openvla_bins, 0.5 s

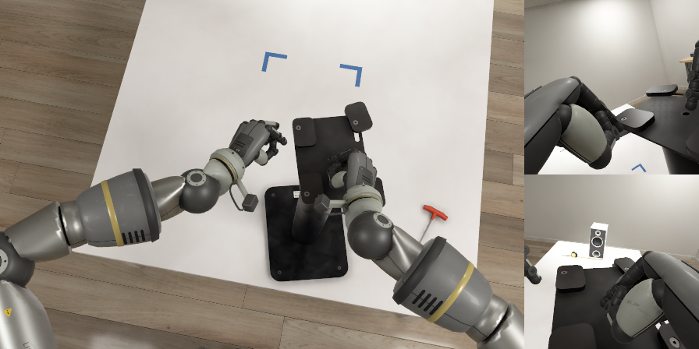R 126 -21 973, -43 -13 89, 47 -88 10, 0, tips 18 37 68, 15 39 104, 5 36 63, -8 34 55, -19 32 50. L 36 -60 982, 60 0 80, -28 94 21, 0, tips 18 -37 67, 15 -40 105, 5 -37 62, -9 -34 56, -19 -33 50. Camera 2155, -1 -31 -95

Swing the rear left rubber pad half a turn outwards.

129 128 135 128 128 128 0 128 128 128 128 128 128 128 128 128 128 128 128 128 128 128 131 124 135 129 128 127 0 128 128 128 128 128 128 128 128 128 128 128 128 128 128 128
